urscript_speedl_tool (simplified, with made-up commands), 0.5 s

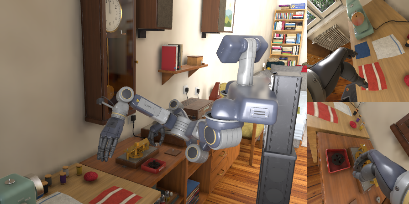R 31 595 1453, 0 100 0, -96 0 -27, 18, tips 15 30 124, 24 63 125, 6 64 125, -10 42 57, -22 42 51. L -180 461 1046, -7 99 14, 32 -11 94, 96, tips 15 12 123, 21 -106 124, 4 -106 125, -13 -107 122, -28 -104 102. Base. Camera 709, 0 24 97, 100 -2 0

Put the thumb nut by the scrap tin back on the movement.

right: speedl(in_tool([-0.014, 0.218, -0.026, 0.00, 0.00, -0.53]), a=5)
right: rq_move(247)
right: set_thumb([0.000, 0.000, 0.000])
right: set_index([-0.001, -0.002, -0.002])
right: set_middle([0.000, -0.002, -0.002])
right: set_ring([-0.002, 0.002, -0.002])
right: set_little([0.000, 0.000, 0.000])
left: speedl(in_tool([0.000, 0.000, 0.000, 0.00, 0.00, 0.00]), a=5)
left: rq_move(0)
left: set_thumb([0.000, 0.000, 0.000])
left: set_index([0.000, 0.000, 0.000])
left: set_middle([0.000, 0.000, 0.000])
left: set_ring([0.000, 0.000, 0.000])
left: set_little([0.000, 0.000, 0.000])
set_base([0.000, 0.000, 0.000])
